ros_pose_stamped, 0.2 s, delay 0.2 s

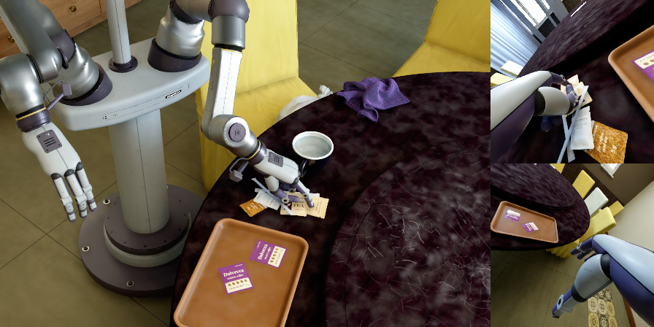R 558 -378 233, 0 0 -100, 100 9 0, 106, tips 16 -12 136, 28 115 137, 5 116 138, -18 116 134. L 651 102 7, 2 9 -100, -64 -77 -9, 0, tips 36 -86 104, 29 -123 133, 6 -28 84, -11 -24 77. Camera 1438 -583 1128, -58 42 -69, 56 83 3
right_pose: {position: {x: 0.5582, y: -0.3782, z: 0.2334}, orientation: {x: -0.675, y: -0.738, z: 0.000, w: 0.000}}
right_gripper: {position: 0.1056}
right_thumb: {thumb_x: 0.0165, thumb_y: -0.0122, thumb_z: 0.1357}
right_index: {index_x: 0.0284, index_y: 0.1147, index_z: 0.1373}
right_middle: {middle_x: 0.0055, middle_y: 0.1158, middle_z: 0.1379}
right_ring: {ring_x: -0.0176, ring_y: 0.1158, ring_z: 0.1339}
left_pose: {position: {x: 0.6511, y: 0.1016, z: 0.0075}, orientation: {x: -0.940, y: 0.338, z: 0.007, w: 0.048}}
left_gripper: {position: 0.0000}
left_thumb: {thumb_x: 0.0363, thumb_y: -0.0857, thumb_z: 0.1040}
left_index: {index_x: 0.0293, index_y: -0.1234, index_z: 0.1328}
left_middle: {middle_x: 0.0055, middle_y: -0.0277, middle_z: 0.0836}
left_ring: {ring_x: -0.0106, ring_y: -0.0244, ring_z: 0.0768}

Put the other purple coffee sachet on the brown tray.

right_thumb: {thumb_x: 0.0164, thumb_y: -0.0121, thumb_z: 0.1357}
left_pose: {position: {x: 0.6481, y: 0.1020, z: 0.0491}, orientation: {x: -0.940, y: 0.338, z: 0.008, w: 0.045}}
left_thumb: {thumb_x: 0.0366, thumb_y: -0.0864, thumb_z: 0.1034}
left_index: {index_x: 0.0292, index_y: -0.1230, index_z: 0.1333}
left_middle: {middle_x: 0.0055, middle_y: -0.0276, middle_z: 0.0834}
left_ring: {ring_x: -0.0105, ring_y: -0.0249, ring_z: 0.0767}
